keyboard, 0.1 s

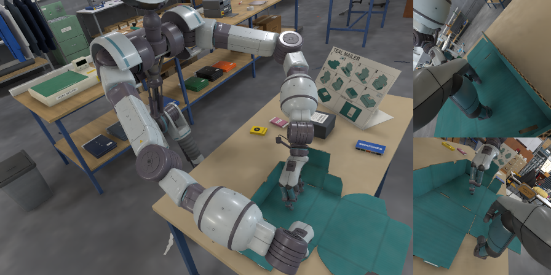R 151 850 461, 3 100 5, 64 -6 77, 27, tips 24 25 133, 25 91 135, 8 55 93. L 203 850 676, 21 96 -16, 60 0 80, 51, tips 21 -9 153, 21 -106 155, 9 -54 93. Base. Camera 1673, -10 60 80, 99 17 0

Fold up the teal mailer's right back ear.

R> d1 f8 w1 L> x3 thumb 0 -1 0
